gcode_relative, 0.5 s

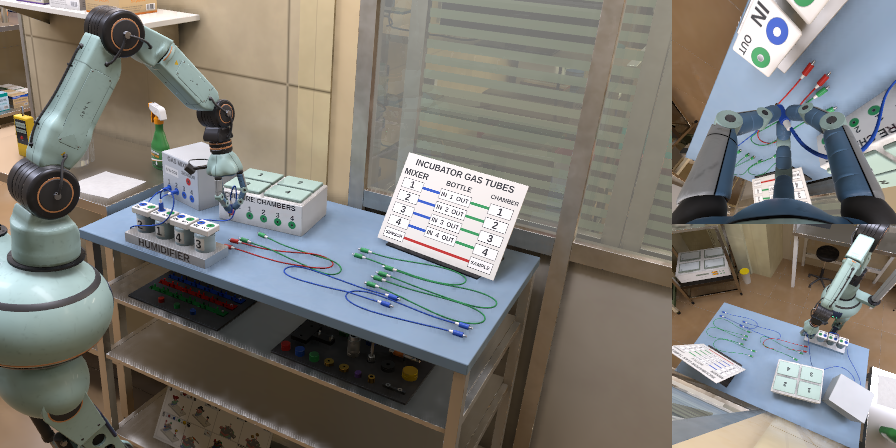R 460 -54 147, 4 -17 -98, 91 40 -4, 8, tips 0 -13 144, 10 5 145, -10 5 145. Base. Camera -603 -1427 897, 67 62 -42, 69 -72 5

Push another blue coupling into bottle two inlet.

G91 G1 X-18.2 Y107.5 Z41.0 A3.1 B-9.4 C-11.9 S7.8
M100 (index) -0.6 0.1 -1.0
